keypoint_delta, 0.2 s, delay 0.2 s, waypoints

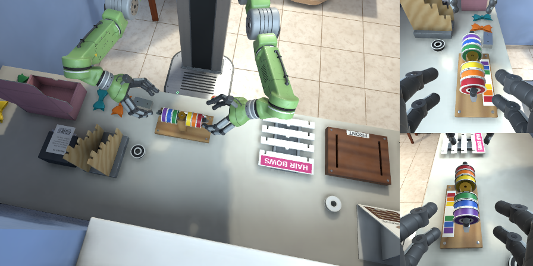R -170 812 430, 77 62 -15, -18 -1 -98, 71, tips 19 -43 147, 18 43 147, -18 43 147, -18 -43 147. L 44 810 377, -78 61 14, 19 1 98, 70, tips 18 43 147, 18 -43 147, -18 -43 147, -18 43 147. Base. Camera 1013, 1 93 36, 100 -1 0

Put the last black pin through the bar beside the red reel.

R487481502502499506500500497t500500500i500500500m500500500r500500500 L509481491502499504500499495t500500500i500500500m500500500r500500500 B500500500
